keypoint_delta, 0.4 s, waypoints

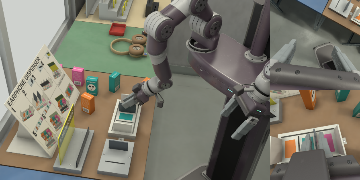R 11 1059 1217, -70 71 10, 14 0 99, 22. L 346 794 828, -43 90 -6, -15 0 99, 94. Base. Camera 1958, 3 63 78, 100 -5 0

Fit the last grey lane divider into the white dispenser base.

R508490499501501499501501499 L500500500 B500500500
